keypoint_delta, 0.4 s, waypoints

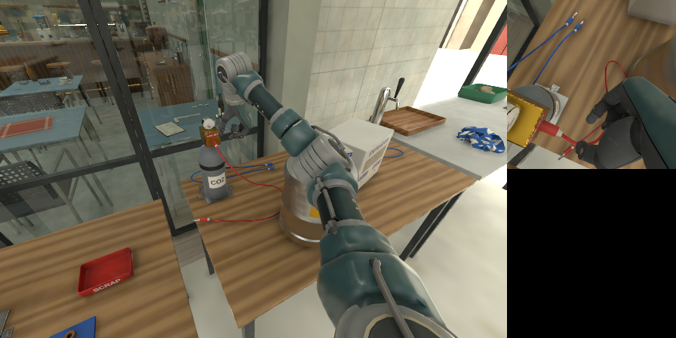R -88 326 644, -58 82 1, 75 52 41, 14, tips 15 27 124, 15 67 126, 6 44 74, -10 40 66, -21 39 59. Base. Head -44 36. Camera 666, 0 59 81, 100 0 0

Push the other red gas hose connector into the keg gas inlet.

R499495486488488488488494499t500500500i500500500m500500500r500499499l499500499 B500500500
